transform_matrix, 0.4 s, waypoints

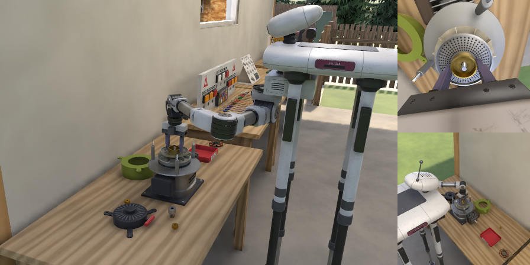R 623 137 215, 1 1 -100, -100 -1 -1, 56. Base. Camera -17 1576 850, 32 -89 -33, -94 -35 3
matrix: 0.006 -1.000 0.005 0.623 -1.000 -0.006 0.006 0.137 -0.006 -0.005 -1.000 0.215; gripper: 0.056
base: 0.000 0.000 0.000

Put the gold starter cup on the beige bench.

matrix: 0.006 -1.000 0.006 0.625 -1.000 -0.006 0.007 0.137 -0.006 -0.006 -1.000 0.248; gripper: 0.044
